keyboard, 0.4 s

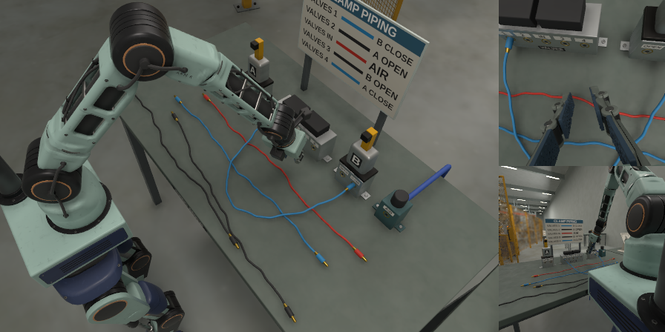R 125 884 680, 22 91 36, 86 -1 -51, 30. Base. Camera 1008, 0 81 59, 100 0 0

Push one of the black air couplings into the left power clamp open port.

> a82 f4 w50 q13
